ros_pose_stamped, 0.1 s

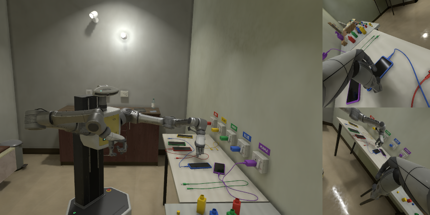R 542 -369 202, 4 8 -100, 50 86 9, 8, tips 17 33 122, 18 68 123, 7 47 80, -11 43 71. L 783 194 61, -3 4 -100, -42 91 4, 10, tips 17 -32 122, 18 -70 124, 7 -47 80, -11 -44 71. Base. Camera 1289 -1211 690, -50 85 -19, 86 51 4
right_pose: {position: {x: 0.5419, y: -0.3689, z: 0.2018}, orientation: {x: 0.261, y: 0.964, z: 0.043, w: 0.008}}
right_gripper: {position: 0.0078}
right_thumb: {thumb_x: 0.0168, thumb_y: 0.0335, thumb_z: 0.1224}
right_index: {index_x: 0.0184, index_y: 0.0681, index_z: 0.1234}
right_middle: {middle_x: 0.0070, middle_y: 0.0469, middle_z: 0.0800}
right_ring: {ring_x: -0.0106, ring_y: 0.0432, ring_z: 0.0712}
left_pose: {position: {x: 0.7825, y: 0.1938, z: 0.0606}, orientation: {x: 0.217, y: -0.976, z: -0.020, w: 0.011}}
left_gripper: {position: 0.0098}
left_thumb: {thumb_x: 0.0167, thumb_y: -0.0323, thumb_z: 0.1222}
left_index: {index_x: 0.0178, index_y: -0.0698, index_z: 0.1240}
left_middle: {middle_x: 0.0068, middle_y: -0.0468, middle_z: 0.0804}
left_ring: {ring_x: -0.0108, ring_y: -0.0436, ring_z: 0.0710}
base: {forward: 0.0000, left: 0.0000, turn_left: 0.000}

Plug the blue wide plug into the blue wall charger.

right_pose: {position: {x: 0.5422, y: -0.3687, z: 0.2016}, orientation: {x: 0.261, y: 0.964, z: 0.043, w: 0.008}}
right_thumb: {thumb_x: 0.0165, thumb_y: 0.0335, thumb_z: 0.1223}
right_index: {index_x: 0.0180, index_y: 0.0688, index_z: 0.1242}
right_middle: {middle_x: 0.0069, middle_y: 0.0470, middle_z: 0.0795}
right_ring: {ring_x: -0.0106, ring_y: 0.0433, ring_z: 0.0710}
left_pose: {position: {x: 0.7828, y: 0.1939, z: 0.0602}, orientation: {x: 0.216, y: -0.976, z: -0.020, w: 0.011}}
left_gripper: {position: 0.0099}
left_thumb: {thumb_x: 0.0167, thumb_y: -0.0331, thumb_z: 0.1222}
left_index: {index_x: 0.0176, index_y: -0.0699, index_z: 0.1239}
left_middle: {middle_x: 0.0068, middle_y: -0.0470, middle_z: 0.0811}
left_ring: {ring_x: -0.0108, ring_y: -0.0436, ring_z: 0.0711}
base: {forward: 0.0001, left: -0.0581, turn_left: 0.063}
